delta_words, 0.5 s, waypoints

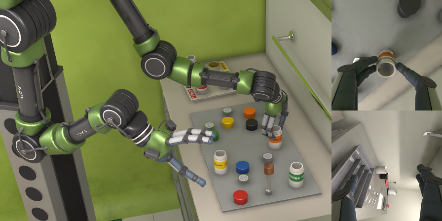R 4 841 1000, 91 20 -36, 19 -98 -8, 126, tips 0 -75 146, 12 74 147, -12 74 147. L 261 1173 1521, 0 100 0, 70 0 72, 39, tips 0 28 145, 12 -28 146, -12 -28 146. Base. Camera 1246, -6 57 82, 99 10 0

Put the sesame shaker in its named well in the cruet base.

R left 1 tipaway 0i500500500m500500500 L down 7 away 1 tipaway 0 close 21t500454473i500537484m500538483 B500500500
